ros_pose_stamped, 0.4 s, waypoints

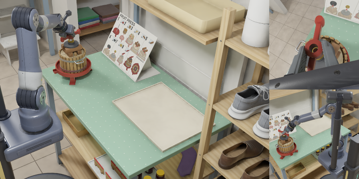R 448 368 1130, 55 46 -70, 64 -76 0, 33. Base. Camera -313 -1351 2093, 47 66 -59, 82 -57 2
pose: {position: {x: 0.4483, y: 0.3675, z: 1.1304}, orientation: {x: -0.866, y: -0.318, z: -0.362, w: 0.130}}
gripper: {position: 0.0331}
base: {forward: 0.0000, left: 0.0000, turn_left: 0.000}

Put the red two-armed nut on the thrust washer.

pose: {position: {x: 0.4464, y: 0.3699, z: 1.1307}, orientation: {x: -0.899, y: -0.204, z: -0.377, w: 0.090}}
gripper: {position: 0.0010}
base: {forward: 0.0000, left: -0.0001, turn_left: 0.000}
